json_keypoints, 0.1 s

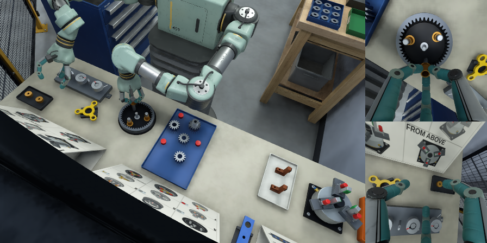R 523 -369 161, 56 -18 -81, -27 -96 3, 77, tips 0 -46 146, 40 23 146, -40 23 147. L 422 -84 95, 0 0 -100, 95 -30 0, 14, tips 0 13 146, 14 -8 146, -14 -8 146. Base. Camera 886 322 896, -50 -18 -85, -44 89 7
{"right": {"points": [456.4, -347.3, 258.3, 536.3, -322.3, 159.7, 510.3, -415.2, 162.4], "thumb": [0.0, -46.3, 146.4], "index": [39.8, 23.2, 146.1], "middle": [-40.2, 23.1, 146.6]}, "left": {"points": [421.6, -84.2, 215.3, 438.3, -88.9, 95.3, 405.9, -78.8, 95.2], "thumb": [0.0, 13.3, 146.5], "index": [14.0, -7.7, 146.2], "middle": [-13.5, -7.8, 146.1]}, "base": [0.0, 0.0, 0.000]}

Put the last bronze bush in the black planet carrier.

{"right": {"points": [456.3, -347.1, 258.4, 536.4, -321.8, 159.8, 510.3, -415.3, 162.4], "thumb": [0.0, -46.6, 146.1], "index": [40.2, 23.3, 146.2], "middle": [-40.1, 23.6, 146.7]}, "left": {"points": [420.1, -86.8, 210.9, 429.4, -90.4, 90.9, 410.3, -84.5, 91.0], "thumb": [0.0, 4.9, 142.6], "index": [1.7, -1.4, 140.1], "middle": [-1.8, -2.4, 140.1]}}
